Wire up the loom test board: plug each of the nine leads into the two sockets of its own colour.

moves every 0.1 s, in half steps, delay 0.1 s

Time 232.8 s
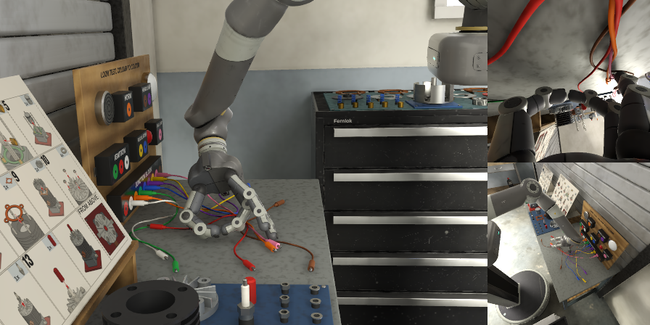C514 R486598498510574433597477489000t500485655i530595676m500509657r470595676e521478488

Rt500491502i500523486m500513503r500522487
Rt500493502i500519487r500516489
Rt500497501i500513490m500505501r500514490
Ri500509493
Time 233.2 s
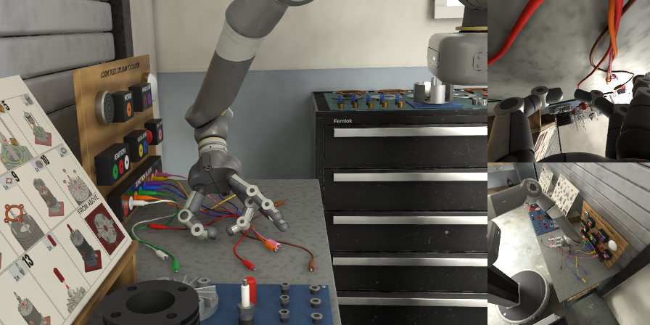C514 R486598498510574433597477489020t500477657i530620661m500521660r470619662e521478488

Rm500500501r500506495
R500498500m500499500
R500492500
R500484500
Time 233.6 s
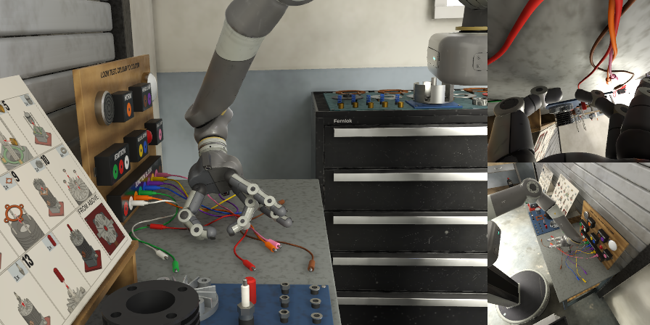C514 R486598498510574433597477489020t500477657i530624657m500521660r470624657e521477488

R500476500t500501500m500499500
R500464500
R500452500
R500458502
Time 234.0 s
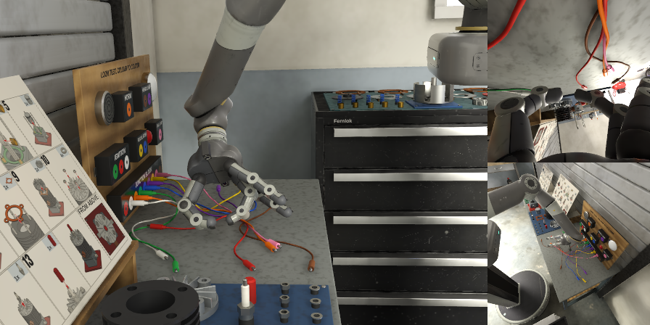C514 R486590498510574433597477489019t500478657i530624658m500520660r470625657e522471487

R500478500
hold
hold
hold
